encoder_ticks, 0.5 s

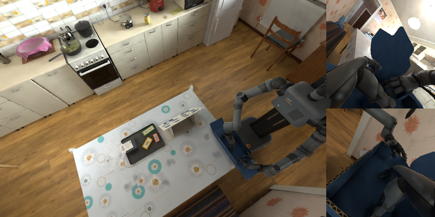R joints 38 25 -38 86 68 -71 -49, 574 -14 17, 7 1 -100, 1 100 1, 96, tips 17 -13 122, 29 106 123, 6 108 125, -18 107 121. L joints 0 20 2 99 97 -51 11, 556 146 77, 3 -99 -11, -100 -3 -1, 62, tips 23 6 123, 29 -100 124, 6 -44 75, -13 -40 67. Torso joints 595. Base. Camera 1182 35 1403, -13 -43 -89, -90 42 -7
2486,2330,1613,3024,2825,1236,1492,96,17,-13,122,29,106,123,6,108,125,-18,107,121,2045,2272,2065,3169,3147,1466,2173,62,23,6,123,29,-100,124,6,-44,75,-13,-40,67,595,0,0,2048

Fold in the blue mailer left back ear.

2500,2323,1599,3005,2817,1222,1502,89,17,-4,123,28,98,124,6,97,124,-17,98,121,2049,2267,2067,3139,3154,1459,2152,62,2,8,118,28,-95,124,6,-44,75,-13,-40,67,593,0,0,2048
